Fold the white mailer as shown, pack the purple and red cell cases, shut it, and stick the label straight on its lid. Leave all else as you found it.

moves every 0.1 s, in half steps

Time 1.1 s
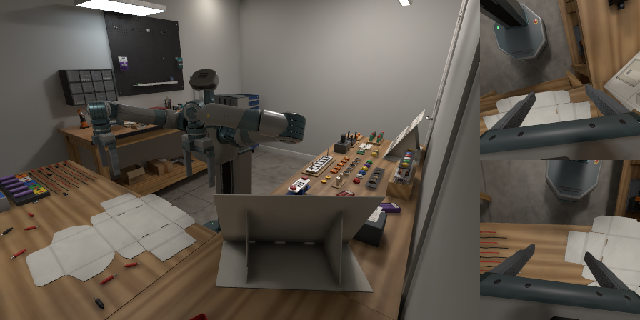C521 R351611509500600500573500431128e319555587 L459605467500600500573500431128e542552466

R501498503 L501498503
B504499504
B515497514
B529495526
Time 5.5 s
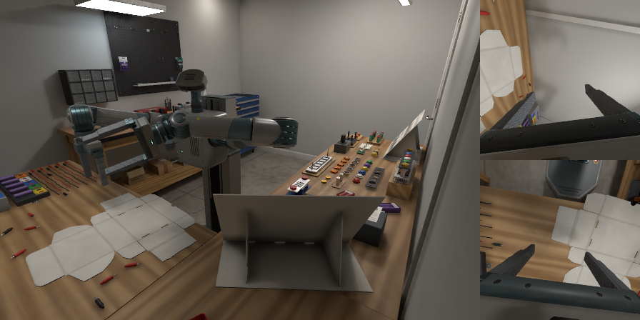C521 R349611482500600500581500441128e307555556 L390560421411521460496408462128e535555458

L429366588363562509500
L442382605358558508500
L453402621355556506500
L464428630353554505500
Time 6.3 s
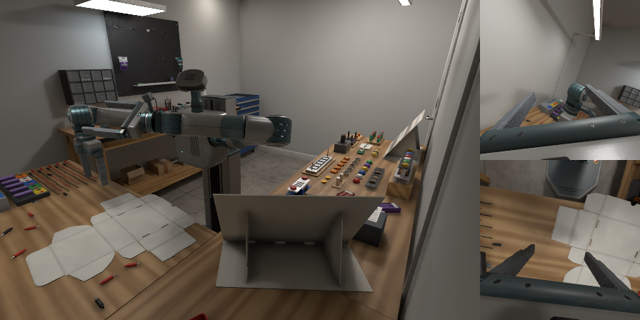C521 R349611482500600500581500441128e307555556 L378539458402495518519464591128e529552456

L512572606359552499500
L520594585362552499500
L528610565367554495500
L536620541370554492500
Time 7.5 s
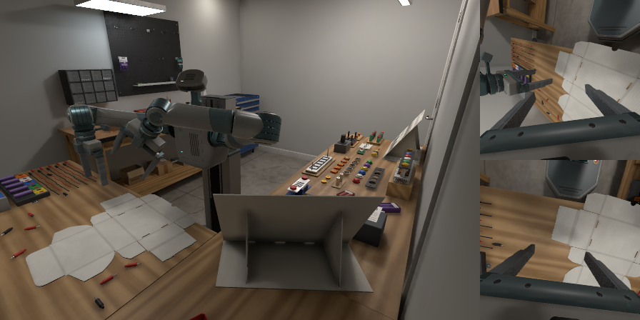C521 R349611482500600500581500441128e307555556 L397586459442578523576562480128e519549453

L541522415427528473500e472486496
L537508417433524475500e473484498
L534496420438520475500e473484498
L529486424444516477500e473484498
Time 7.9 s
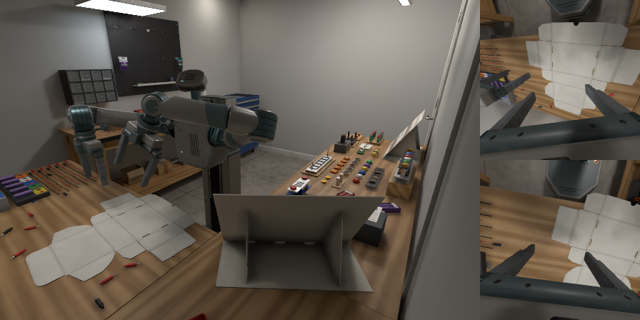C521 R349611482500600500581500441128e307555556 L403588445455589499578539450128e516547452

L527480427450512478500e476488497
L524474435456510480500e478488498
L522472443461508483500e479490499
L519472451465506485500e482492498
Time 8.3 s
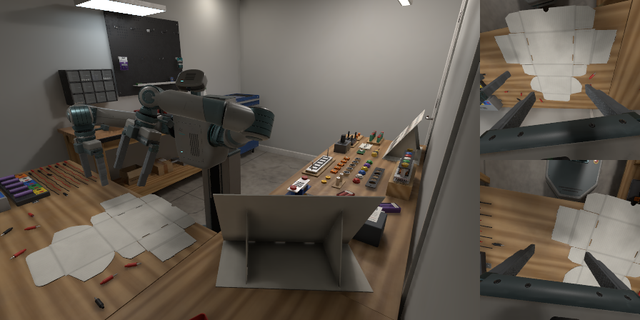C521 R349611482500600500581500441128e307555556 L407584435464591480577517439128e513545452

L516472458471504486500e482492498
L514474466476504490500e487494499
L510480476482502491500e488494500
L508484484485502493500e491498499
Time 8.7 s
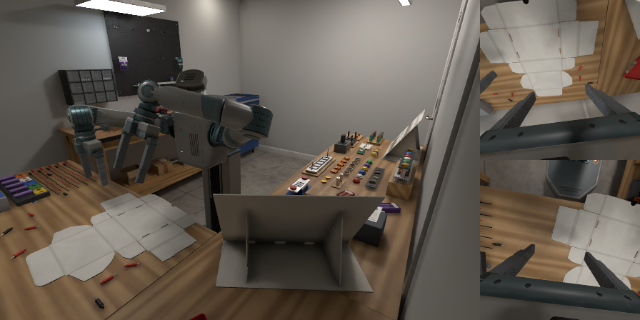C521 R349611482500600500581500441128e307555556 L409581429469590469577504436128e511544452

L505488492
hold
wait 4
L500496504
L499496506
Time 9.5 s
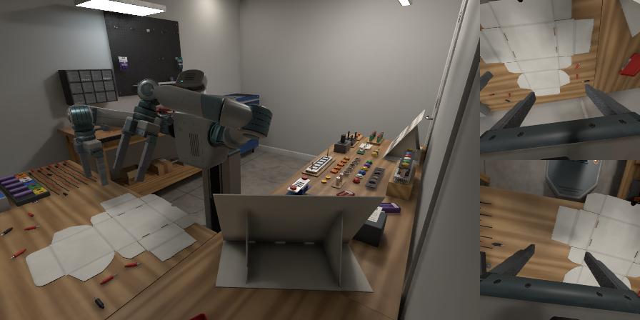C521 R349611482500600500581500441128e308555556 L409580428470589466577501436128e511544453

hold
hold
hold
R499498502500504500500
R496502491500522500500
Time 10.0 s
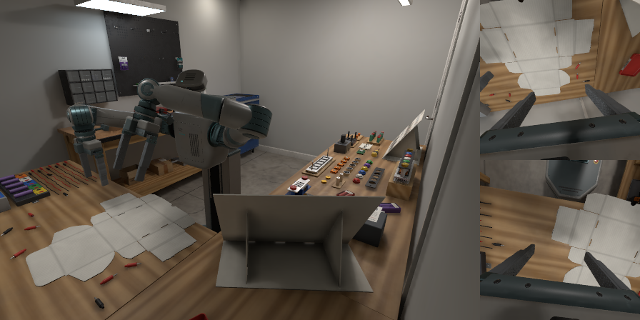C521 R349611482500600500581500441128e308555556 L409580428470589466577501436128e511543453

R495506478500544500495 L499500502
R491510461500574500500 L486516496496500502500
R487514449500596500493 L469536485495500504500
R482518437500616500500 L448560477491502506500
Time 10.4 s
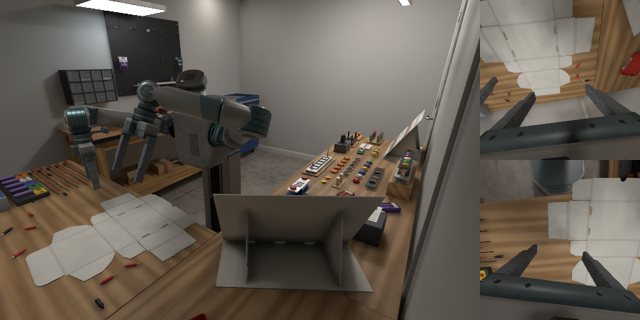C521 R348612477500600501557501418116e310555552 L408582427469589465577501436128e510544452

R482522430499628502491 L433580468489502510494
R482524427499636502500e544500456 L420596462485502512500
R482524427497638501491 L412606459484502514496
R481526429497638501500 L410614458483502513500
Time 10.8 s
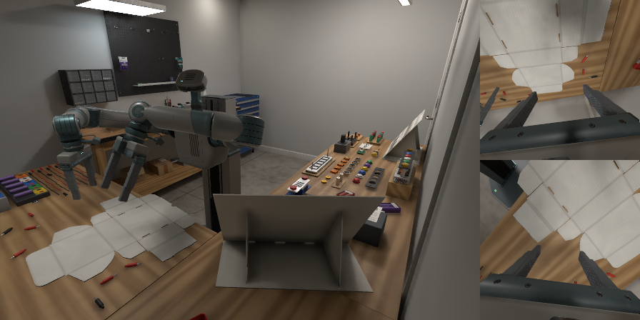C521 R345616466500600501489501401098e317555545 L396596421464584460576501435118e504551448

R481526429497638501491 L412618459483504513495e445562475
R481532429500640500500 L414622461482504514500
R482534430499640497491 L420624462483504516496
R484536431499640497500 L432620469484504514500
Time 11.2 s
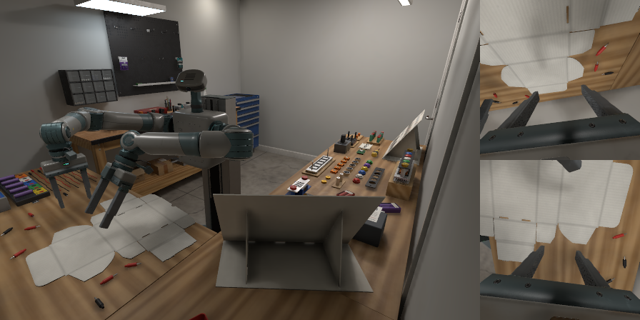C521 R342621454501600501423502436080e325558537 L382615414458578453575500434109e496561444

R484540436498638496491 L445612475485502512500
R484544438498638496500 L462594486486502510500
R485550444499638494496 L476578492490502508500
R488552455500628496500 L489562498
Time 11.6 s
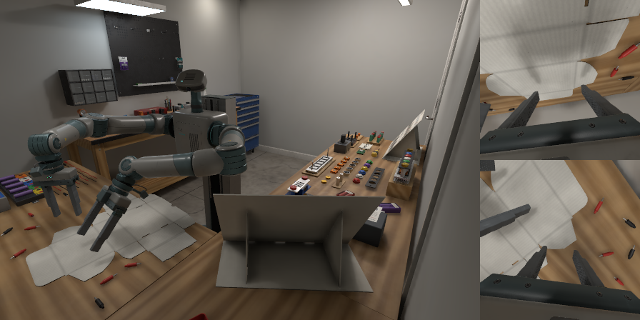C521 R340628443504600499400504506067e334563530 L375632410453572448574500433109e491573442

R491552466499616497500 L496552500
R494546480499594497500 L499548502
R496538491498574499500 L499544502
R497524498498546499500 L498532503
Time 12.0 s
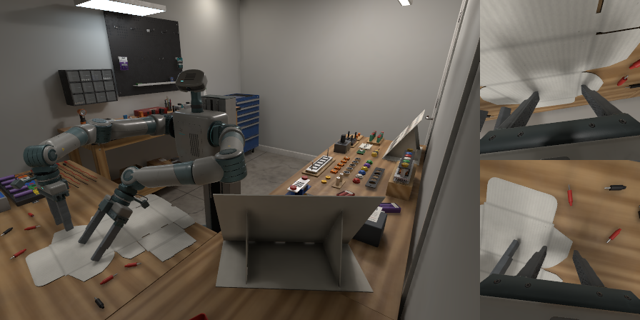C521 R338636438505600497420506559067e338569526 L375639410452570448574500432109e491578442

L501530503
R497506501500508500500
hold
hold
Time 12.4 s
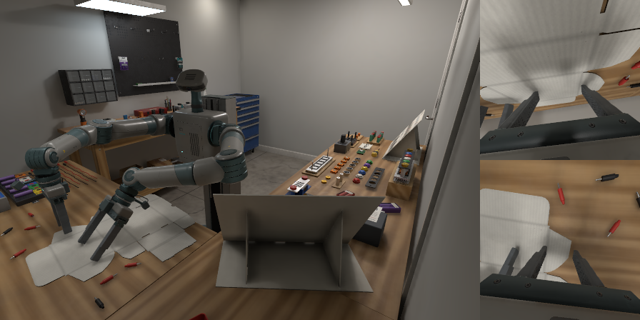C521 R338638438504600496426506567067e338570526 L374639410451569447574500432109e491579442

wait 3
R499498502
hold
hold
R498514499
R500528496 L503528502
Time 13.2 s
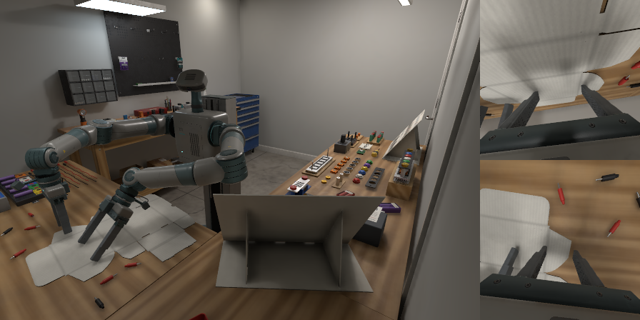C521 R338638438504600496426506567067e338570526 L374639410451569447574500432109e491579442

R505530492
R512518489
R516506486
R516498486
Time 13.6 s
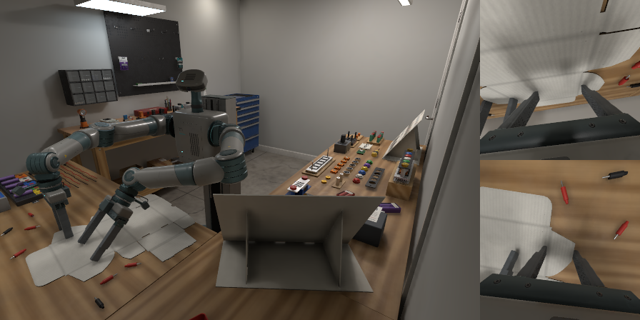C521 R340641437504600496426505567068e341572524 L374639410451569447574500432109e491579442

R511494490
R510486492498500499500
R511476493
R512464491497500498500
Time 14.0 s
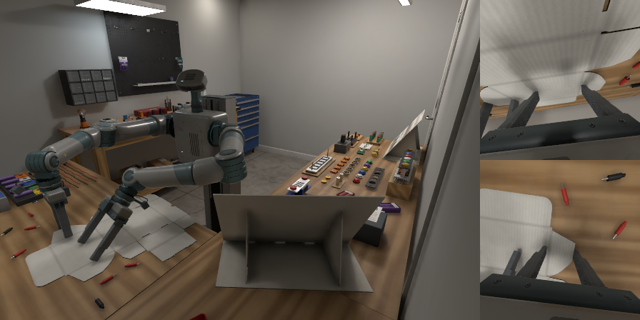C521 R340639436504600497427505568068e344572523 L374639410451569447573500432109e490579442

R517454487490500489500
R523446482483500482500
R528440477473500471500
R527440479467500463500
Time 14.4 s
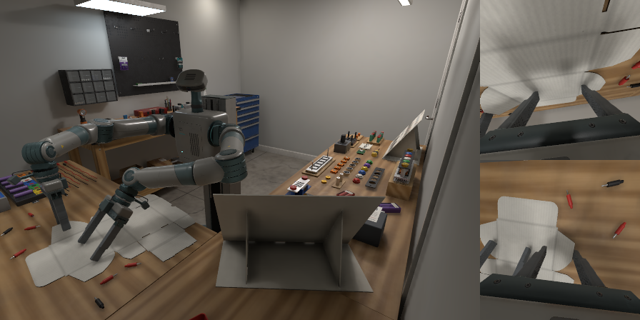C521 R342631434512599489428516567068e340568525 L374639410451569447574500432109e491579442

R500450504464500459500
R466468535464500459491
R446508553468500464500e345542620
R444542552471500468487e370562615
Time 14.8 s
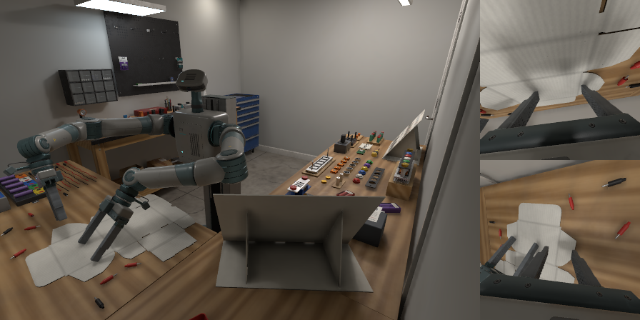C521 R338627438531591471433542561054e318569540 L374639410451569447574500432109e491579442

R467562534476500474500
R491556511479500477495
R515530488479500477500
R528508475478500475489
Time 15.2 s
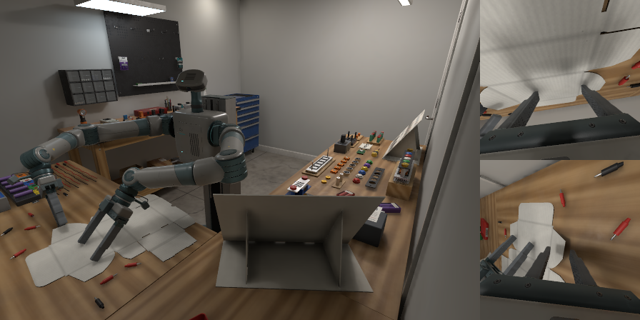C521 R336635440542581460440558555038e307579551 L374639410451569447574500432109e491579442

R528490466480500476500
R520484463484500483477
R515486469490500489500
hold
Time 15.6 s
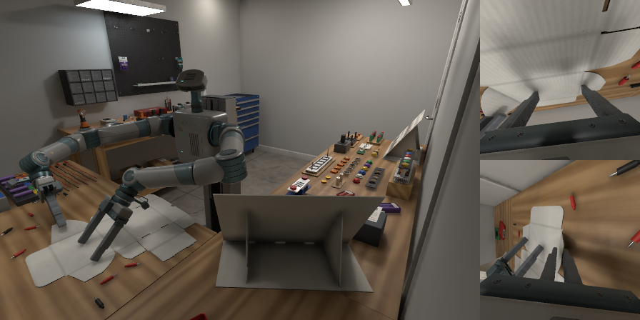C521 R339633435550574454446568550015e307585551 L374639410451569447574500432109e491579442

hold
hold
hold
R498502499502498501500 L507500504503498495500e493486500
R494504499501498503485 L515476514
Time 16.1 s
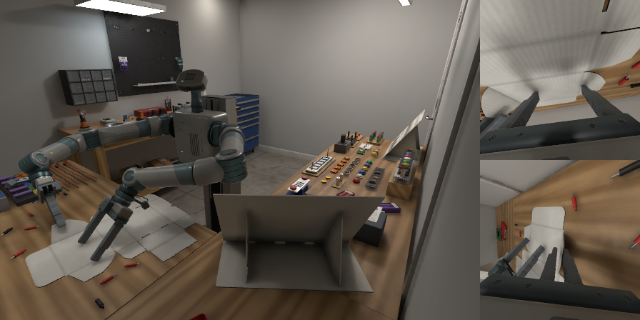C521 R339633434550573454446568550015e307585550 L374639410451569447574500432109e491579442

L548464548
L583458589501498498500
R500498507502500501500 L621470634
L641486656e601498516
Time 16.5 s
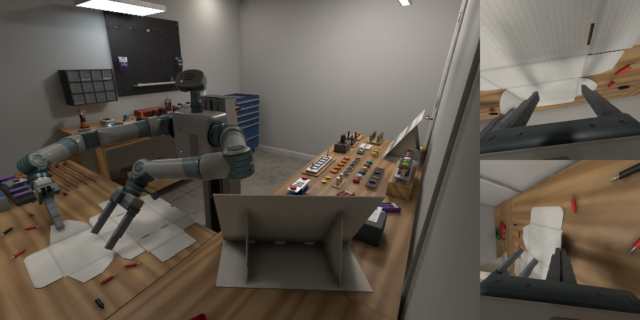C521 R339634433550574455445568549002e307585550 L384634421453570447575500433109e499575443

L642506659e595506517
L628522643
L591544604
R501496503499500502500 L554558562
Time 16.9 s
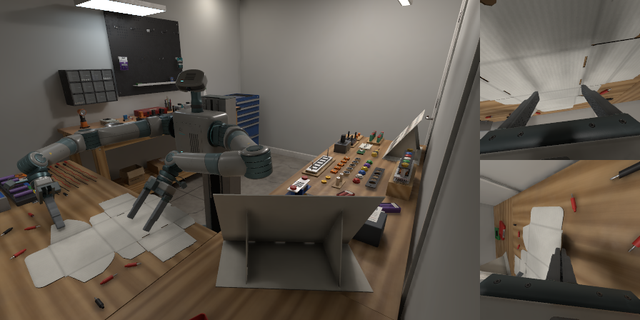C521 R339634434550574455445567550002e308585550 L405636443452570447575500433109e513577445

R501484506494498506500 L523550528
R505464510485492512500 L509532512
R515430526466482521500
R527400543448466527500
